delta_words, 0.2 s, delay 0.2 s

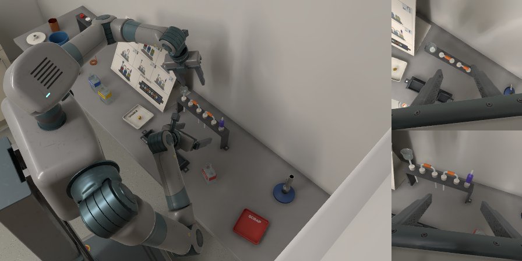R 14 1164 843, 46 64 61, 81 -4 -58, 121. L 2 1045 1011, 27 95 15, 96 -25 -13, 70. Base. Camera 2207, 1 81 59, 100 -1 0

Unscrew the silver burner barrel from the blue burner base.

R left 1 tipaway 0 L left 1 tipaway 0 B512445370
